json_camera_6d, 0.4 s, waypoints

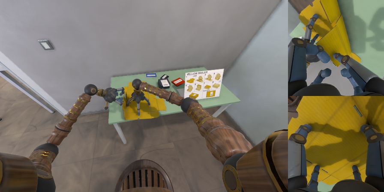R -56 89 986, 0 66 75, -7 -75 66, 195, tips 0 -110 179, 110 0 178, 0 110 179, -110 0 179. L -204 19 884, 57 22 79, -63 74 25, 14, tips 0 -1 178, 34 0 132, 0 -34 132, -34 0 132. Base. Camera 817, 0 -66 -75
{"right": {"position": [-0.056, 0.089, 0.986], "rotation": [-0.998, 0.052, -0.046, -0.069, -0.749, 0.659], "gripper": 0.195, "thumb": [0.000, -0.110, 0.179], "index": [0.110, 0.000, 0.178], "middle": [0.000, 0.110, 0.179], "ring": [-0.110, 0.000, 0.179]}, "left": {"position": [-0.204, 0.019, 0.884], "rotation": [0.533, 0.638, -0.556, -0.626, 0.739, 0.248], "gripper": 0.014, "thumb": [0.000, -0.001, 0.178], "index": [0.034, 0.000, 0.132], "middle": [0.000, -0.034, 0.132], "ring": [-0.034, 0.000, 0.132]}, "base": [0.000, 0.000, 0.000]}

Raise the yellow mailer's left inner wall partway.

{"right": {"position": [-0.057, 0.103, 0.998], "rotation": [-0.998, 0.052, -0.046, -0.069, -0.750, 0.658], "gripper": 0.185, "thumb": [0.000, -0.107, 0.181], "index": [0.107, 0.000, 0.180], "middle": [0.002, 0.107, 0.180], "ring": [-0.107, 0.000, 0.180]}, "left": {"position": [-0.189, 0.016, 0.884], "rotation": [0.531, 0.638, -0.557, -0.625, 0.740, 0.251], "gripper": 0.014, "thumb": [0.000, -0.001, 0.179], "index": [0.034, 0.000, 0.132], "middle": [0.000, -0.034, 0.132], "ring": [-0.034, 0.000, 0.132]}, "base": [0.000, 0.000, 0.000]}
